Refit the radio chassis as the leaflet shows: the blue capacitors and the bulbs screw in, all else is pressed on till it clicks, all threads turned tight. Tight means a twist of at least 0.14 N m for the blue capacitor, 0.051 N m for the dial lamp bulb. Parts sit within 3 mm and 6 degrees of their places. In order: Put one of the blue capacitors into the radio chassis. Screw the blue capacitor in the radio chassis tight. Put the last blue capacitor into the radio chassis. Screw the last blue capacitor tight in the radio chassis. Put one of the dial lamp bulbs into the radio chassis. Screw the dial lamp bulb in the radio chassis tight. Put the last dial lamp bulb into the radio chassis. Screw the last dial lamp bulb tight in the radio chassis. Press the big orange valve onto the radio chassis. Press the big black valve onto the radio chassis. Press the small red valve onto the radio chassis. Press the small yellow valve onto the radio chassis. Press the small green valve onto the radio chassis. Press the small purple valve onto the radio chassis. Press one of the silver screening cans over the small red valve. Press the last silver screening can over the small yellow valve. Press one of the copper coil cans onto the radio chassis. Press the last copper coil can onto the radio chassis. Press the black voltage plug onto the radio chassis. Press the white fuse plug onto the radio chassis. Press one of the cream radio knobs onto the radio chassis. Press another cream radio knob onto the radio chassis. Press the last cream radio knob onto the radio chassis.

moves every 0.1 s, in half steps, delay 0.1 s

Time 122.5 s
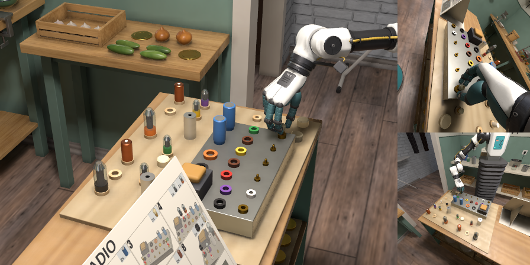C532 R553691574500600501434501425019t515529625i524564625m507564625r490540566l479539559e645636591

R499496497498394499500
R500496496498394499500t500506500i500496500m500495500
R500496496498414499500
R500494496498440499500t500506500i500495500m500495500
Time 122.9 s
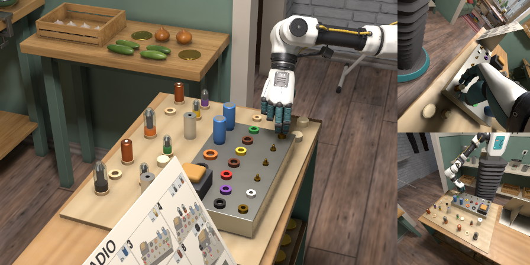C532 R553691574499600500496500400015t515532625i524562625m507562625r490540566l479539559e627642581

R504494497501470498500t500506500i500495500m500495500
R504496497501488498500t500500499i499499500m500495500
Rt500500499i499501500m500495500
Rt501507498i499497499m500499499
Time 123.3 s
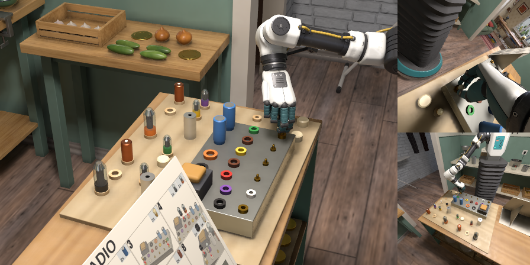C532 R553691573499600500515500401009t515534625i524559626m507557626r490540566l479539559e623642579

Rt501514497i499494499m499497498r500500498l500501498
Rt501513497m499498498r500500497l501500497
Rt501513496i499494498m500496498l501500497
R502496496500508500500t502514495i499493497m500495497r500500497l501501497
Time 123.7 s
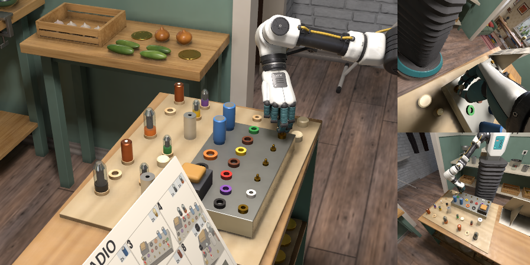C532 R553691574500600500515500401007t515536625i524559626m506557625r490540564l479539558e622642578

R502496496500522500500r500500497l501500497
R501496498500548500500l500500498
R503496499502578501500t502515496i498493498m500495498r500501497l500500498
R504496497502600501500t503516495i498492497m500495498l500500498
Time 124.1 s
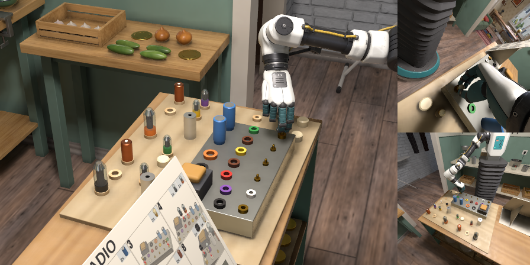C532 R553691574500600500494500400006t514536624i524558625m506556624r490540560l479539554e631641584

R504496497499604502500i498491497r500501497l500501498
R502498496499602502500l500501498
R500498496499596502500r500501498
R500496496499594502500
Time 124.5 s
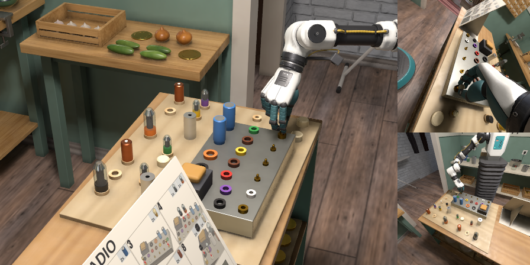C532 R553691574501600501439501421005t514537625i524558626m506556625r490541557l479540552e645636592

R498496495499592502500
R498496495502592501500t504515495r499501499l500501499
R498496495502596501500
R497496496502604501500
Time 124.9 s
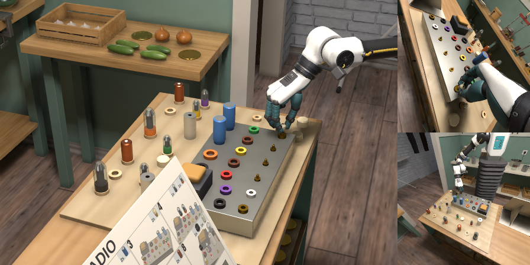C532 R553691574501600500404501472005t514536625i524558626m506556625r490542556l478541551e655640588

R497496496502610501500
R495496497503612499500
R495496497503612499500
R495496497501612498500
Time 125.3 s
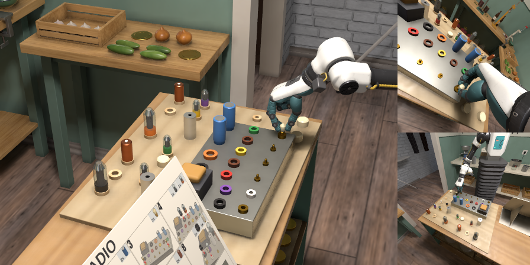C532 R554691574500600499413501549005t514536625i524558626m506555625r490543556l478542551e652660558

R496496498501612498500
R496496500501612498500
R496496500503610499500
R496496500504610497500t505517494
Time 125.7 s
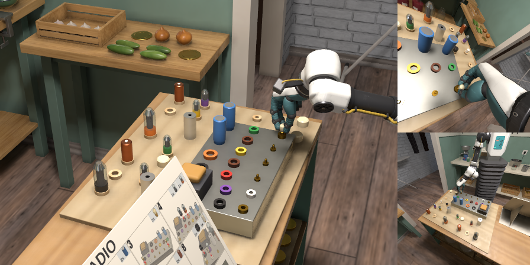C532 R554691573500600498461502592005t514536625i524558625m506555624r490543556l478542551e641663543

R496496498504598497500
R496494500501574498500
R497496501501544498500t503509498i499496499m500498500
R497496501501520498500t500499500i500499500m500499500
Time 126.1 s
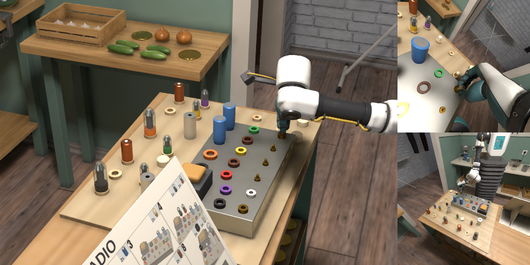C532 R553691573500600499527501596005t514536625i524557625m506555624r490543556l478542551e623660536

R497496501501498498500t500498500i500502500m500502500
R498498499500478500500t501496500i500505500m500504500
R498498499500450500500t501494500i500508500m500508500r500499502l500499501
R499498497500422500500t502496499i500505500m500508500r501497503l501498505
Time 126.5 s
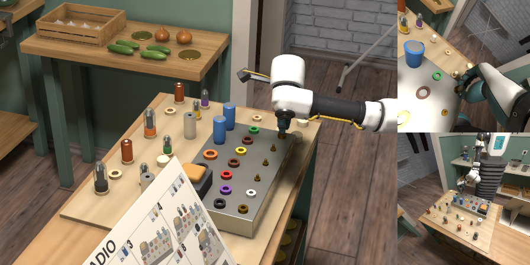C532 R553691574500600499526501597011t513532625i524559625m506557625r490543556l478542551e624660536

R501496498500400500500t501498499m500505500r500498506l500499504
R504496497502392501500t501501500r500499504l501498504
R504496497502388501500t500501500r500500503l501499504
R502496496500390500500r500500502l501499504
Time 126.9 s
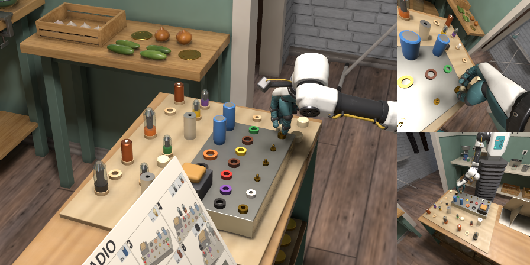C532 R553691574501600500458500591020t515529625i524564625m506564625r490540561l478539556e643663544

R501496498500388500500r500500502l500501503
R499498497500388500500r500500502l500500502
R501498498499388502500r500500502
R500496496497390501500r500500502
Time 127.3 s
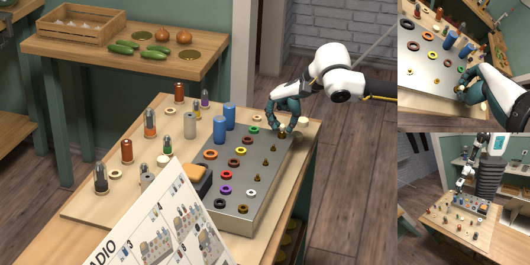C532 R553691574501600501407500538020t515529624i524564625m506564625r490540564l478539559e656655568

R502496496498394499500r500500502
R499496497498400499500
R498498499498406499500
R498498499497408501500
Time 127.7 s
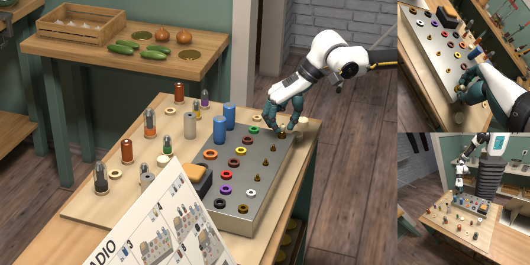C532 R553691573501600501403501477020t515529624i524564625m506564625r490540566l479539560e656642586

R498496499497408501500
R498496499498406499500
R498496499498402499500
R499496497498396499500
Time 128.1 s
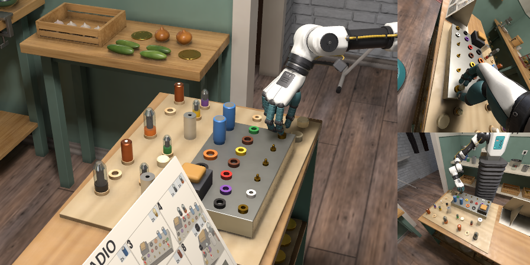C532 R553691574500600501434501425020t515529624i524564625m506564625r490540566l479539560e646636592

R499494497500392500500
R500494496498404499500t500505500i500495500m500496501
R500494496499426497500
R501496498499456497500t500505500i500495500m500495500
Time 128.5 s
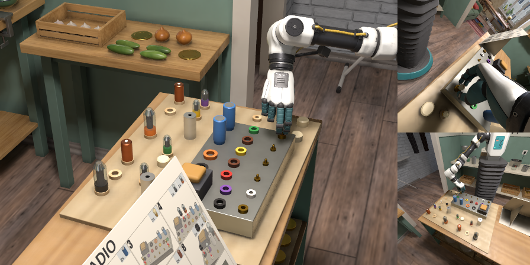C532 R553691574499600500502500400015t515531625i524562626m506563626r490540566l479539560e625642580

R503496499501480498500t500505500i500494500m500494500
Rt500500499i500496500m500494500
Ri499500500m500494500
Rt501505499i499496499m500498499
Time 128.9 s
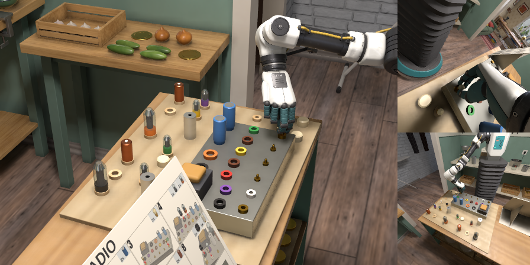C532 R553691573499600500515500401008t515534625i525558626m506557626r490540566l479539560e622642578

Rt501511498i499494498m500497498r500500498l500501499
Rt502516496i498491497m499495496r500500497l501500497
Rt501512496i498493497m499495497l501501497
Ri498493498r500500497
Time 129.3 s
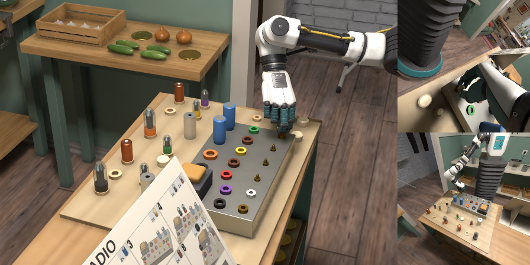C532 R553691574500600500515500401006t514536624i524558626m506556625r490540563l479539557e622642578

R502496496500508500500t502511497r500500497l501500497
R502496496500522500500l500500498
R501498498500548500500i499492497r500500497l500500498
R501498498500578500500t502512496r500501497l500500498
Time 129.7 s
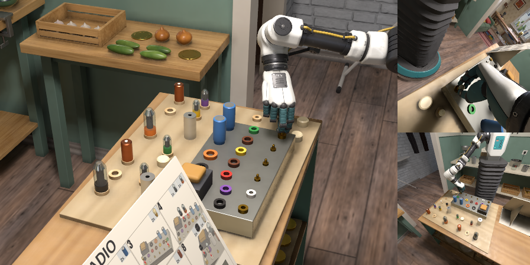C532 R553691574500600500500500400006t514536624i524557626m506556625r490540560l479540555e626642581

R503498499500598500500t502513496i498492497l500501498
R503498499499604502500t502514495i497492497m500495498r500501498l500501498
R502498496501602503500t503514495i497491497r500501498l500501498
R500496496501598503500
